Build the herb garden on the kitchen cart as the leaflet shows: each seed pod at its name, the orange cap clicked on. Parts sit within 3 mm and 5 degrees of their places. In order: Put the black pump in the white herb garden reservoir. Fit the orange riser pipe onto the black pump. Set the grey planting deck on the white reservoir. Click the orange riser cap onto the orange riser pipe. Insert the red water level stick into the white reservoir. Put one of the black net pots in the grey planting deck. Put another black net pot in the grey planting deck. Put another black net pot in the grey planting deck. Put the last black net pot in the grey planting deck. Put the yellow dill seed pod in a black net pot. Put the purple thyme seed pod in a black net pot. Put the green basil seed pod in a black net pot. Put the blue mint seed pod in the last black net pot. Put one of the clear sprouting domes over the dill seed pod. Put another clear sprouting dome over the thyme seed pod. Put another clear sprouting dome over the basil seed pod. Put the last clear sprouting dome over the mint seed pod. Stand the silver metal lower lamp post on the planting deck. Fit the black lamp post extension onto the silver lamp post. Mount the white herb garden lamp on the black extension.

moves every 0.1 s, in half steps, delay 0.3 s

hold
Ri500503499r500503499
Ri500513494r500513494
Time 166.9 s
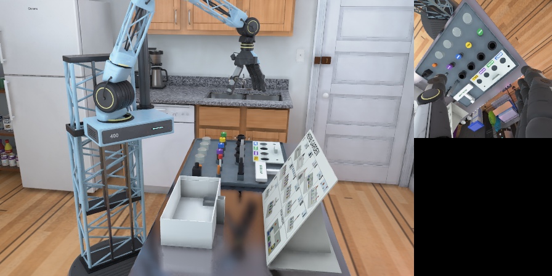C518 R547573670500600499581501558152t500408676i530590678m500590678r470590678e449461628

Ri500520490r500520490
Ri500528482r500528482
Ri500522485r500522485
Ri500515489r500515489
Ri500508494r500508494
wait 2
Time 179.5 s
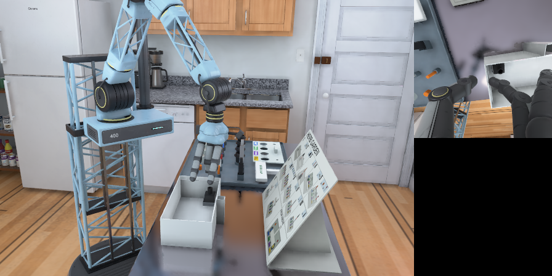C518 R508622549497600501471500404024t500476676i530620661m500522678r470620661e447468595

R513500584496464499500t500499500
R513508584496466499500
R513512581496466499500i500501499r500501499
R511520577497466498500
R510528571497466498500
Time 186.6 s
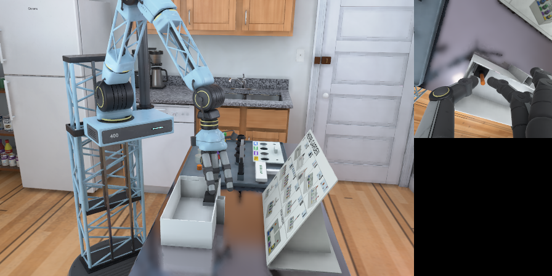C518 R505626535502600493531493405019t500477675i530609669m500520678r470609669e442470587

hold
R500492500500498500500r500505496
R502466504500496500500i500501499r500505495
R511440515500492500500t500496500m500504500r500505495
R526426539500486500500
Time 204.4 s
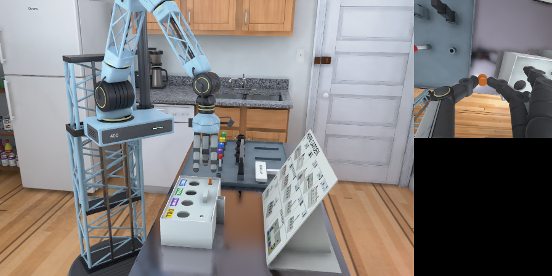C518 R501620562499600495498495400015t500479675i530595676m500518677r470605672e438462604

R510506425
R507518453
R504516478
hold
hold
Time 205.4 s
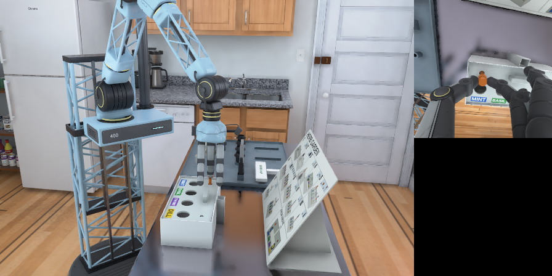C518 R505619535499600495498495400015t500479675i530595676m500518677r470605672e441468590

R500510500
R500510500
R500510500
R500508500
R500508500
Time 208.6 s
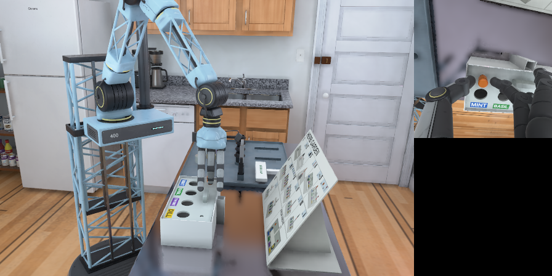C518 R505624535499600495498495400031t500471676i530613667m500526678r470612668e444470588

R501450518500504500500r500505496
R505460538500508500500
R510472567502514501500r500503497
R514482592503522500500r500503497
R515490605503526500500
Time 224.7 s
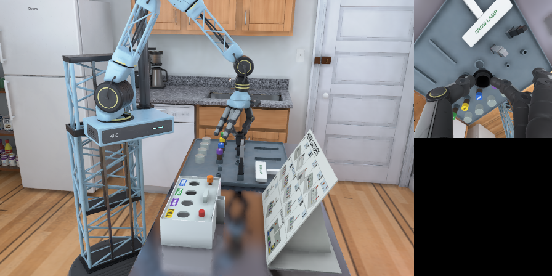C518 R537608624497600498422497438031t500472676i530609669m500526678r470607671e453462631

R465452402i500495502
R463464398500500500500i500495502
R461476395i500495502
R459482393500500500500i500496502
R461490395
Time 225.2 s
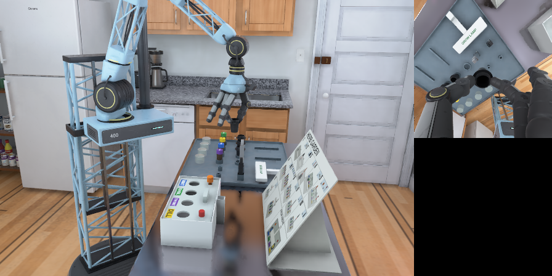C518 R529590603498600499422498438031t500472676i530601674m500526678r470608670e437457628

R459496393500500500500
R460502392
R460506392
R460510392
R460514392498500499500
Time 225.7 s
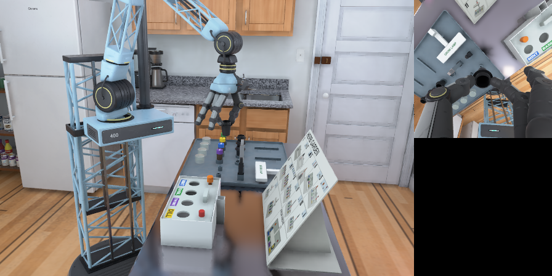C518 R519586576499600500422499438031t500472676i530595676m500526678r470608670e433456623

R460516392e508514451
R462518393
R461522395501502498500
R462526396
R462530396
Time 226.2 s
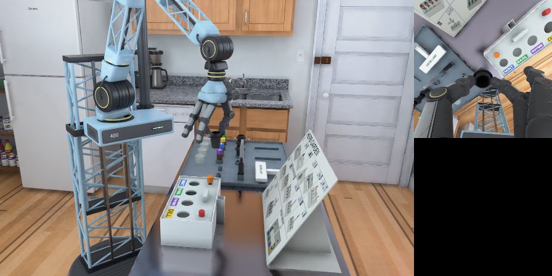C518 R508589548499600501422500437031t500472676i530595676m500526678r470608670e435458613

R461532395
R461532395498500499500
R461536397
R463540398
R463544401498500499500
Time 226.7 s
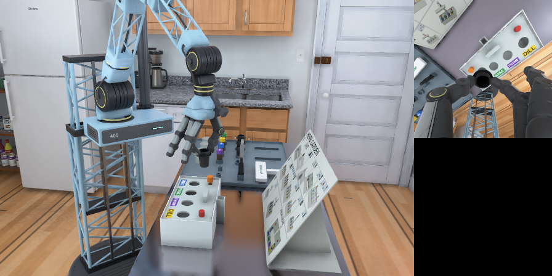C518 R498596520500600502422501438031t500472676i530595676m500526678r470608670e439465597

R465548405
R468550412
R475548432
R483542455
R493526480
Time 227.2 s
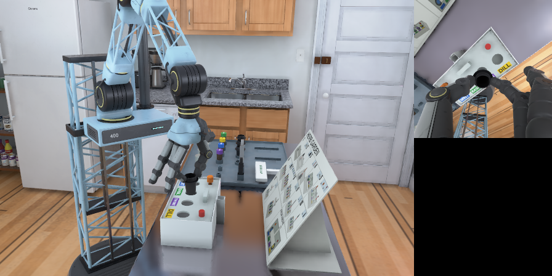C518 R488606494500600503422502438031t500472676i530595676m500526678r470608670e442475579

hold
hold
hold
hold
R500504500501500498500
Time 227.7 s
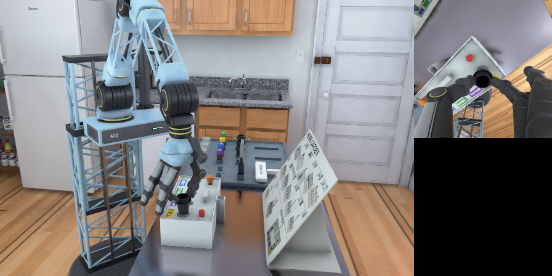C518 R484615484501600502422502438031t500472676i530595676m500526678r470608670e443481570

R499510502
R500526500
R500538500
R500544500
R499542502t500507498m500488497
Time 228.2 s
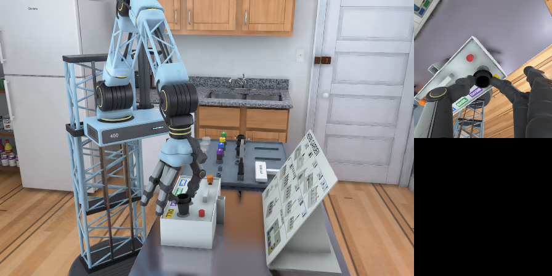C518 R484616484501600502422503438031t500472676i530595676m500526678r470608670e443481569

R500528500t500503499m500496499
R500516500t500499500m500501500
hold
Rt500499500
Rt500499500m500501500
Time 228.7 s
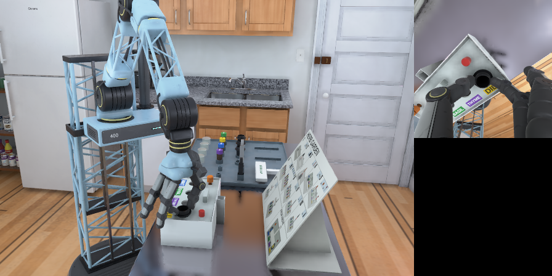C518 R484626484501600503422503438031t500472676i530595676m500526678r470608670e445485566

Rt500497500m500503500
Rt500493500i500510495m500507500r500505496
Rt500494500i500517491r500508494
Ri500520488r500513490
R502496501i500516489r500511491
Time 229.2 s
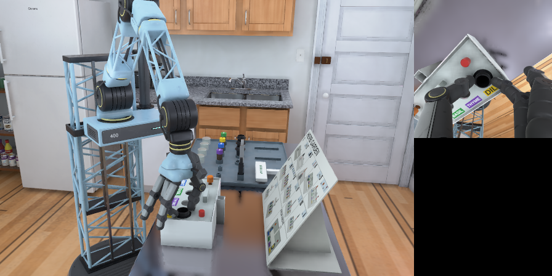C518 R484626484501600502422503438035t500470676i530595676m500528678r470608670e446486565

R502476504i500513490r500508493
R505452511500498500500t500499500i500510492m500501500r500505496
R511430533500492500500t500498500m500502500
R519424559499488502500r500502498
R528428580499486502500t500498500
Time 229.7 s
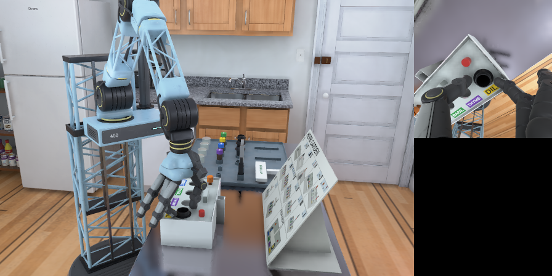C518 R485625484501600502422503438047t500464676i530618663m500534678r470621660e445485566

R533440591499486502500i500501499m500501500
R534452596502486501500e480456565
R534460599502484501500
R535466602502484501500
R538470604502484501500
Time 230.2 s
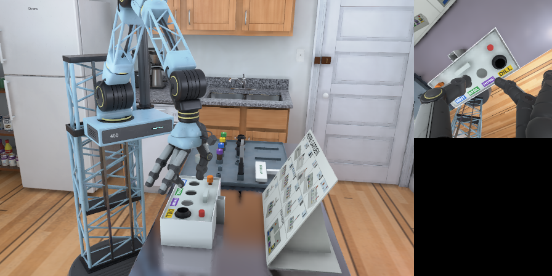C518 R490607499501600501428501430051t500462676i530624658m500536678r470624657e442473582

R537474606500486503500
R535478605499486502500
R535480605500486500500
R537484606502486501500
R538488604502486501500
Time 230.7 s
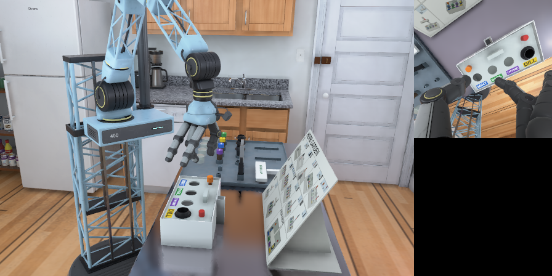C518 R500598526500600500438500421051t500462676i530625657m500536678r470625657e438464599

R538490607502484501500
R535492608500484500500
R535494608500486500500
R535498608500486500500
R537500606502486501500
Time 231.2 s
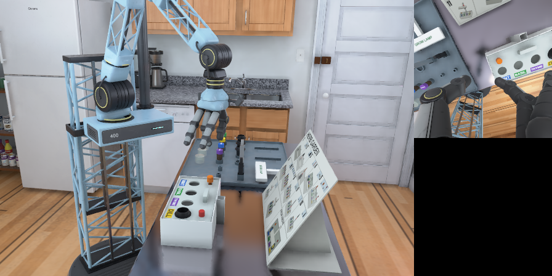C518 R509595553499600500449499414051t500462676i530625657m500536678r470625657e435459612

R535504608502484501500
R535506608500484500500
R535508608500486500500
R534510609500486500500
R535516608500486500500
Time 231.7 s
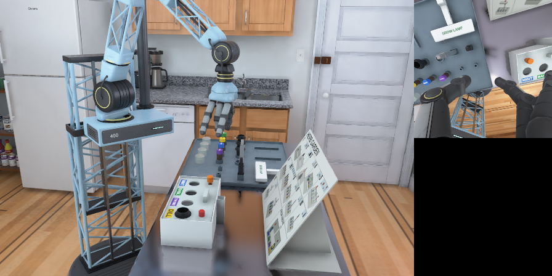C518 R519594581499600499461498408052t500462676i530625657m500536678r470625657e434457621

R534520606500486500500
R535526605502486501500
R533530604503484500500
R535536602501484498500
R531542600500486500500
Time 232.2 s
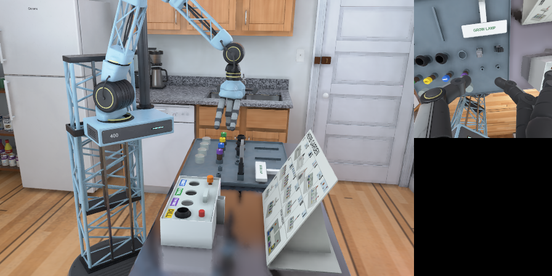C518 R528598609498600497473497404052t500462676i530625657m500536678r470625657e439457627

R530554594500486500500
R529564586500486500500
R524576572501486498500
R519584559500486497500
R511580535500490497500
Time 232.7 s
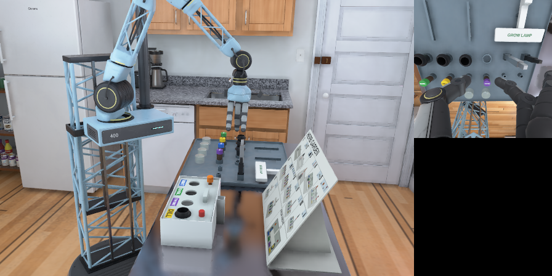C518 R537608635498600497487496401052t500462676i530625657m500536678r470625657e452462631

R503564517501494498500e546528499
R498536503e525516493
R500512497e508506496
Re498500499
R500498500
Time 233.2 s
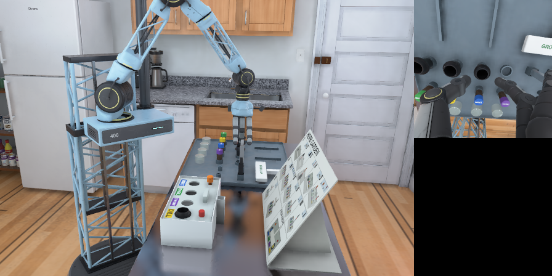C518 R542627648499600496497496400052t500462676i530625657m500536678r470625657e468471634

hold
hold
R500508500t500501500m500499500
R500518500498498499500t500504499i500498502m500494499r500498502
R500524500t500501500i500500499m500499500r500501500
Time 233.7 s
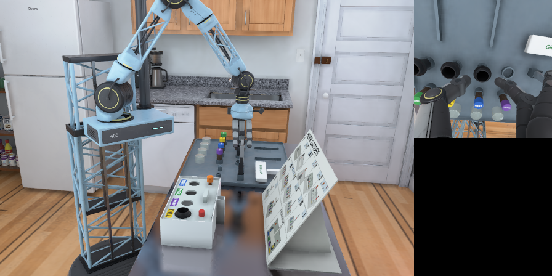C518 R542629648499600497497497400052t500462676i530625657m500536678r470625657e469471633

R500524500t500503499i500499500m500496499r500500501
R500520497t500500501i500501499m500501500r500500499
R498514499t500501500m500499500
R500508500t500504501m500496501r500501499
Rt500508500m500492501
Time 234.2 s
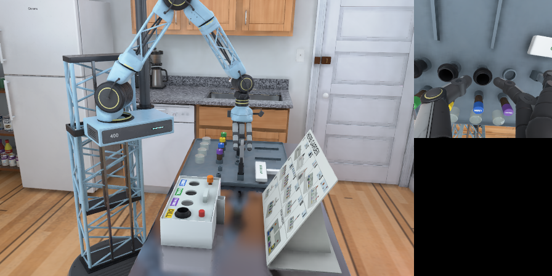C518 R542633648500600496498496400047t500463676i530623658m500533678r470625657e472473634

R500502500t500506500m500496500
Rt500505500m500495500
Rt500502499m500497499
Rt500505499i500496503m500491498r500496504
Ri500493506r500493506
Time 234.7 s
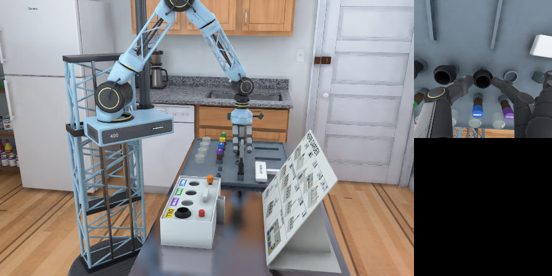C518 R542636648500600496498496400036t500469676i530625657m500528678r470625656e474474634

Ri500493506r500493506
R500496500t500506499i500493505m500491498r500494505
R500472500t500507498i500492506m500490497r500493505
R497444498t500508498i500492506m500489497r500493505
R490416483i500492505m500487496r500493505
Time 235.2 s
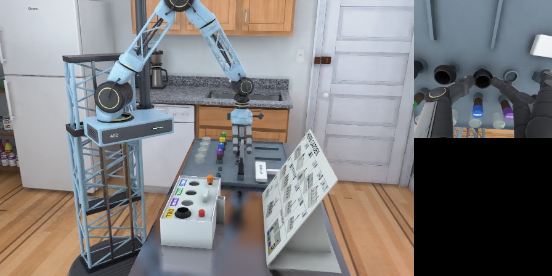C518 R542636648500600496498496400033t500470676i530618662m500526678r470619662e473474634

R484404464502500501500t500509498i500492505m500486496r500492505
R478406442t500510497i500492505m500485495r500492505
R473416426i500492505r500493504
R468432412502500501500i500492504m500485495r500493504
R464444404r500494503
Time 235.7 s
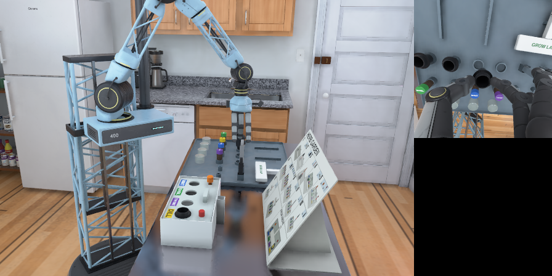C518 R540618643500600497498497400031t500471676i530607670m500525678r470608669e462467633

R463454398i500496502r500494503
R462460396502500501500i500497501r500495502
R462468396i500497501r500495502
R460476392
R460480392
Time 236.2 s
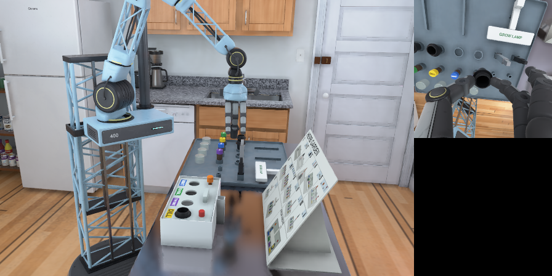C518 R531602620500600498498498400031t500471676i530597675m500525678r470599675e443459627

R460484392502502501500
R460486392
R459490391
R460494389
R461498390500500500500
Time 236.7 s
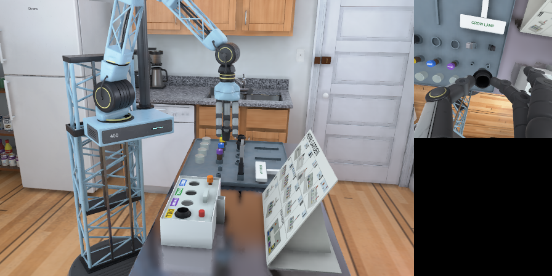C518 R520596592500600500497500400031t500471676i530594676m500525678r470595676e434456623

R463500388
R460502389
R460506389
R461508390500500500500e502514450
R461512390e503516445
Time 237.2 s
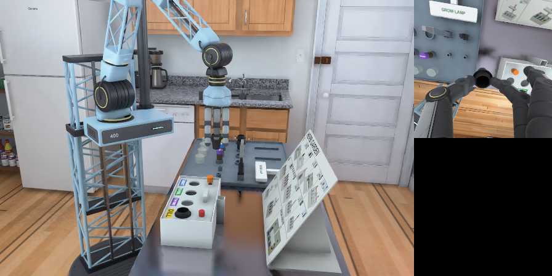C518 R510595564500600501497501400031t500471676i530594676m500525678r470595676e432457615

R460516392
R460518392
R463520391500500500500
R462528393
R461534395
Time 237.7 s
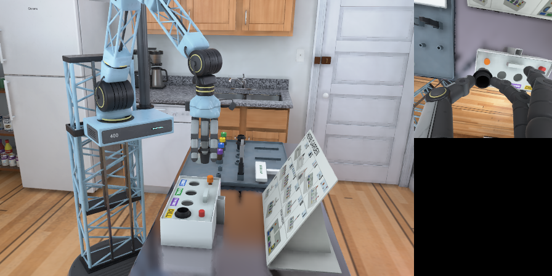C518 R499598535500600502498502400031t500471676i530594676m500525678r470595676e433461602

R463542401
R467550409500500500500
R478554435
R487550461
R495528486
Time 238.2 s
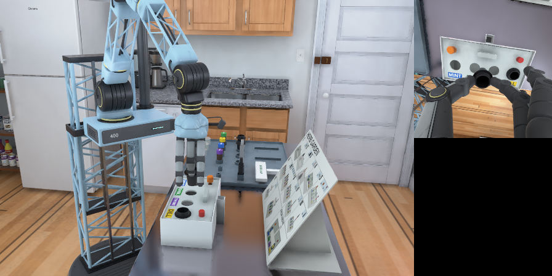C518 R489607508500600503498503400031t500471676i530595676m500525678r470595676e435469585

hold
hold
R499500502
R500502500
R500504500
